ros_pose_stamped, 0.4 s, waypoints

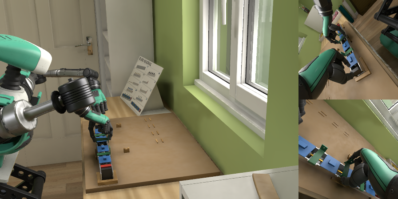R 436 29 86, 4 -3 -100, 100 0 4, 31, tips 15 14 124, 15 77 125, 6 45 63, -10 43 56, -22 42 51. L 430 230 101, 15 -1 -99, -2 100 -1, 9, tips 15 -29 125, 15 -63 126, 7 -43 75, -10 -40 66, -21 -39 60. Base. Camera 396 -1399 686, 16 94 -30, 98 -18 -4
right_pose: {position: {x: 0.4362, y: 0.0293, z: 0.0859}, orientation: {x: 0.706, y: 0.707, z: 0.005, w: 0.023}}
right_gripper: {position: 0.0315}
right_thumb: {thumb_x: 0.0151, thumb_y: 0.0144, thumb_z: 0.1241}
right_index: {index_x: 0.0152, index_y: 0.0767, index_z: 0.1251}
right_middle: {middle_x: 0.0061, middle_y: 0.0451, middle_z: 0.0626}
right_ring: {ring_x: -0.0101, ring_y: 0.0433, ring_z: 0.0557}
right_little: {little_x: -0.0218, little_y: 0.0417, little_z: 0.0511}
left_pose: {position: {x: 0.4298, y: 0.2301, z: 0.1010}, orientation: {x: -0.010, y: 0.997, z: -0.005, w: 0.073}}
left_gripper: {position: 0.0091}
left_thumb: {thumb_x: 0.0149, thumb_y: -0.0293, thumb_z: 0.1247}
left_index: {index_x: 0.0152, index_y: -0.0634, index_z: 0.1256}
left_middle: {middle_x: 0.0066, middle_y: -0.0433, middle_z: 0.0746}
left_ring: {ring_x: -0.0098, ring_y: -0.0399, ring_z: 0.0660}
left_little: {little_x: -0.0214, little_y: -0.0388, little_z: 0.0598}
base: {forward: 0.0000, left: 0.0000, turn_left: 0.000}

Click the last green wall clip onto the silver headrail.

right_pose: {position: {x: 0.4358, y: 0.0270, z: 0.0783}, orientation: {x: 0.706, y: 0.707, z: 0.004, w: 0.022}}
right_gripper: {position: 0.0162}
right_thumb: {thumb_x: 0.0162, thumb_y: 0.0355, thumb_z: 0.1202}
right_index: {index_x: 0.0173, index_y: 0.0565, index_z: 0.1210}
right_middle: {middle_x: 0.0061, middle_y: 0.0451, middle_z: 0.0625}
right_ring: {ring_x: -0.0104, ring_y: 0.0428, ring_z: 0.0558}
right_little: {little_x: -0.0213, little_y: 0.0412, little_z: 0.0515}
left_pose: {position: {x: 0.4299, y: 0.2300, z: 0.1009}, orientation: {x: -0.010, y: 0.997, z: -0.004, w: 0.073}}
left_gripper: {position: 0.0090}
left_thumb: {thumb_x: 0.0152, thumb_y: -0.0295, thumb_z: 0.1242}
left_index: {index_x: 0.0152, index_y: -0.0629, index_z: 0.1250}
left_middle: {middle_x: 0.0065, middle_y: -0.0433, middle_z: 0.0745}
left_ring: {ring_x: -0.0097, ring_y: -0.0399, ring_z: 0.0663}
left_little: {little_x: -0.0212, little_y: -0.0389, little_z: 0.0599}
base: {forward: 0.0000, left: -0.0001, turn_left: 0.000}
